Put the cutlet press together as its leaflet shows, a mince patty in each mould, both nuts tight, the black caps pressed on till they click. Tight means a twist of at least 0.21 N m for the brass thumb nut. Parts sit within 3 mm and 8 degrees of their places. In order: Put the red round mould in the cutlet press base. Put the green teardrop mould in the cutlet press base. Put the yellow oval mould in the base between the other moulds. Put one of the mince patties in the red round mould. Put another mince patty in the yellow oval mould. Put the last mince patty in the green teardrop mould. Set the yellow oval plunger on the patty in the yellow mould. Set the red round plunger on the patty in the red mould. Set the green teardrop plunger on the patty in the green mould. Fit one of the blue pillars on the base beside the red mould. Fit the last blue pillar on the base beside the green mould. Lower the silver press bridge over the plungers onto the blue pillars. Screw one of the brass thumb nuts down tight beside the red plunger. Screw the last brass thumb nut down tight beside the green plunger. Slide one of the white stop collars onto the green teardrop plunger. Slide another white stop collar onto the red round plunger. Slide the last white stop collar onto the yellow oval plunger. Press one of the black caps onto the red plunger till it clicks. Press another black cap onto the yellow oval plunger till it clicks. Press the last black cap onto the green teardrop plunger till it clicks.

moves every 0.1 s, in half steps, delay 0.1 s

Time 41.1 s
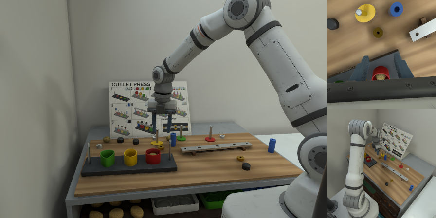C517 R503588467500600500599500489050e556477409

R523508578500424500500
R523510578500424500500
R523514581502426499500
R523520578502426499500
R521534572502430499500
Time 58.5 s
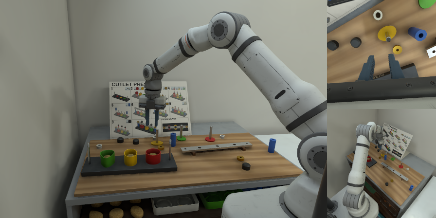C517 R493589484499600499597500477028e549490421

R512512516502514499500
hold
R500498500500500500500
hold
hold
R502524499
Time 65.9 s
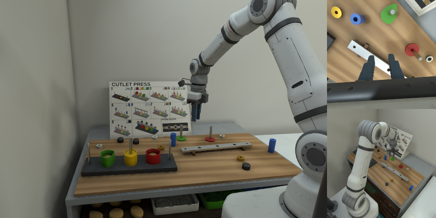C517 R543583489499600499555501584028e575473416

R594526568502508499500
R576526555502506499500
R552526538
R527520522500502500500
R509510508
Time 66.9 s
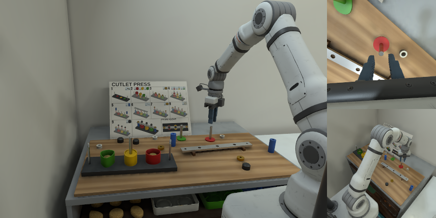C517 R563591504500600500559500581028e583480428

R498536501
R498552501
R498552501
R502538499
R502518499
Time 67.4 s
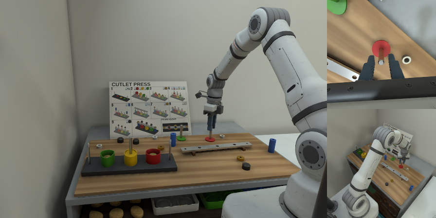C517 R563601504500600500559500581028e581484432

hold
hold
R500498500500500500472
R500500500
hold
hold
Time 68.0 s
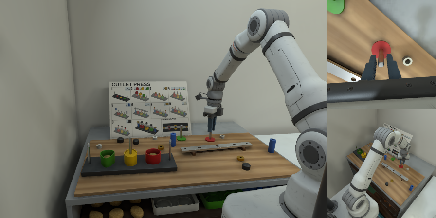C517 R563602504500600500559500581016e581485433

R500500500
hold
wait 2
R495480497
R486460488
R462444464
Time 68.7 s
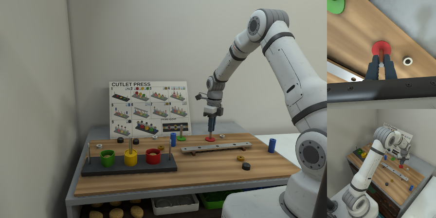C517 R563601504500600500559500581010e581484432

R436442438
R417442420
R411444415
R407448413
R405450412
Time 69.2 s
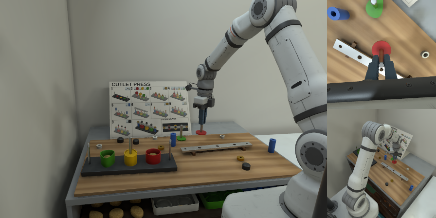C517 R544585486500600500559500581010e575472414

R404452410
R404454410
R403458411
R404462410
R401468410
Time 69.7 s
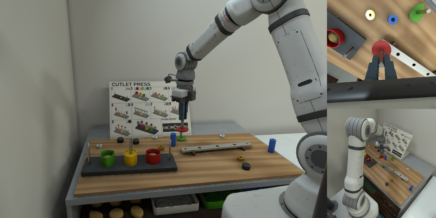C517 R521574465500600500559500581010e570467401

R401480410
R409508416
R425536430
R454552457
R480552485
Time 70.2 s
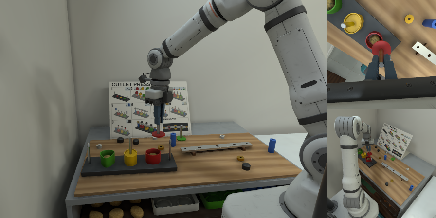C517 R496575442501600500559499581010e560468394

R496532498
hold
R500500500
hold
R500502500
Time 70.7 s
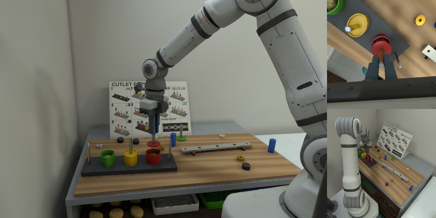C517 R495580441500600500559500581010e558469395

R500520500
R497536500
R498538501
R500530500
R502524499
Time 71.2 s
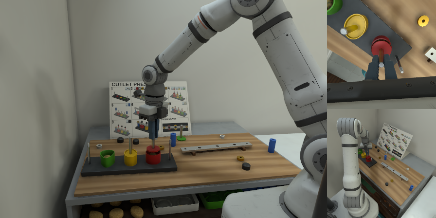C517 R495586441500600500559500581010e556471396

R500522500
R500514500
R500504500
hold
hold
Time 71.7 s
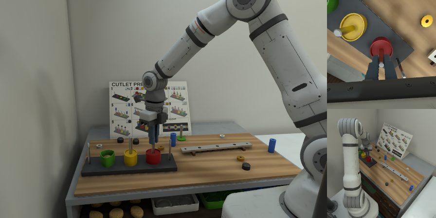C517 R495590441500600500559500581010e554473398

R500502500500500500518
hold
hold
hold
hold
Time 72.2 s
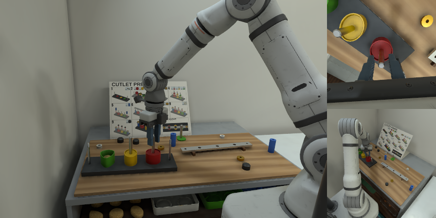C517 R495591441500600500559500581028e554473398

hold
R500488500
R500468500
R501440502500502500500
R504412505500506500500
R514418525500524500500
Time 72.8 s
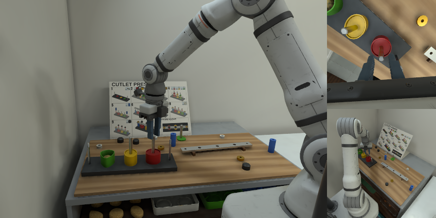C517 R495579442500600500561500580028e559469395

R528452555500552500500
R539490579499572498500
R541508585499578498500
R543514584500578500500
R541516582500578500500
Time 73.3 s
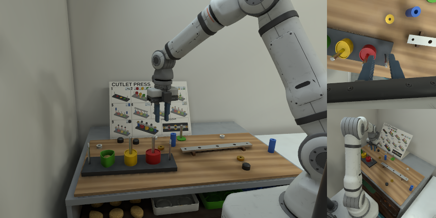C517 R503574458500600499592500539028e562469399

R543520584500578500500
R541522585500578500500
R541522582502580499500
R541522582502580499500
R541524585502578499500
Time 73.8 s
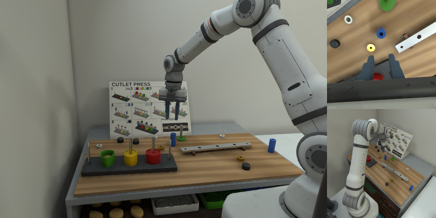C517 R514580479500600499595499468028e563475412

R541526585501578502500
R540530580501576502500
R538530574500572500500
R531530562502560499500
R523530546502542499500
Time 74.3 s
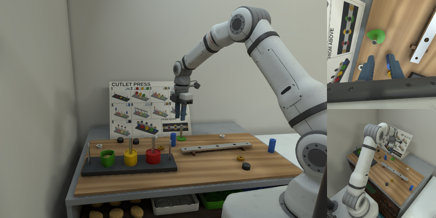C517 R524587500500600499554499416028e564485426

R513522526502524499500
hold
R501502502
hold
hold
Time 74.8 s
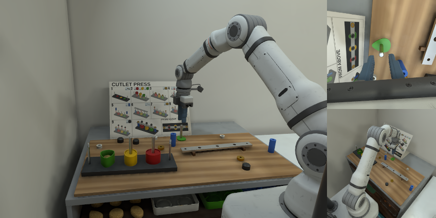C517 R527591505501600500540499408028e565489431

R499524498501500502500
R497546500
R498556501
R498548501
R500528500
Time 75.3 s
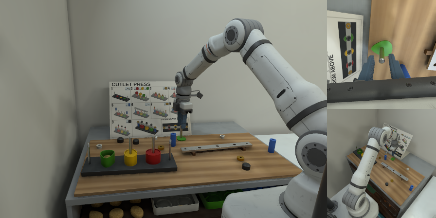C517 R526600505500600500540500408028e563492433

hold
hold
R502498499500500500471
R500500497
hold
R500502500
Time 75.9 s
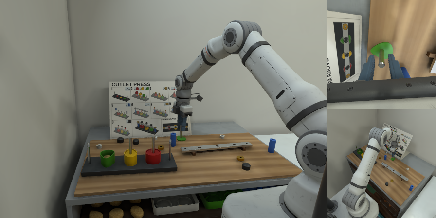C517 R527602505500600500540500408023e563493434

hold
hold
R500500500
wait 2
R500480500
R499456498500498500500
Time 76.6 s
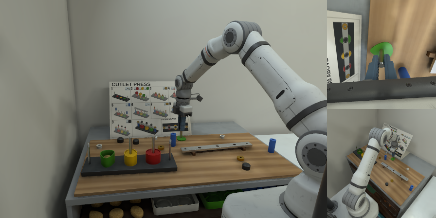C517 R526602505500600500540500408010e563494434

R493424491500490500500
R481408479500476500500
R459416461500454500500
R443440443500434500500
R434462435500424500500
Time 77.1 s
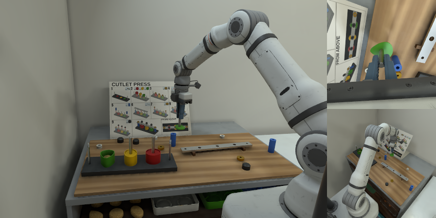C517 R522585501500600500556500417010e564486427

R434474435500422500500
R435482437499422498500
R433486438499424498500
R432488436500424500500
R434490435500422500500
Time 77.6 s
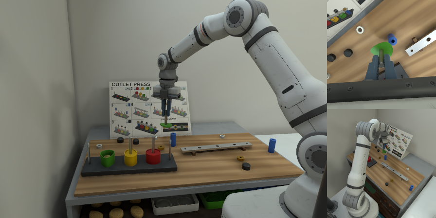C517 R503578483500600500598500479010e556480415

R434492435500422500500
R434496435498422501500
R433496438498424501500
R435496437500424500500
R434498435500422500500
